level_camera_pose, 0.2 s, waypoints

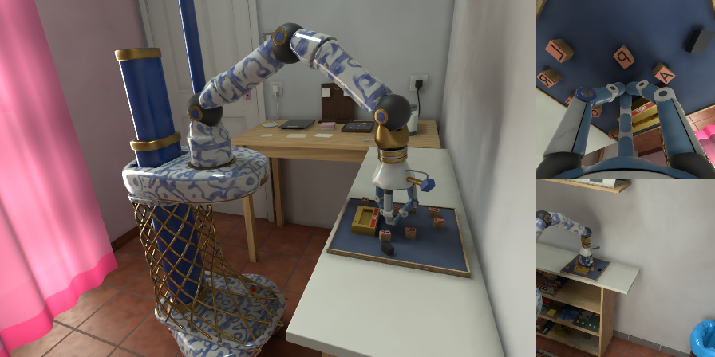R 265 385 653, 8 100 0, -99 8 7, 4, tips 0 -10 145, 9 5 145, -9 5 145. Base. Camera 418, -3 37 93, 100 8 0
R566596413508600500401508507004t500500500i500500500m500500500 B500500500

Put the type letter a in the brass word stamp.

R566594414508600501401508506012t500493501i505503501m495503501
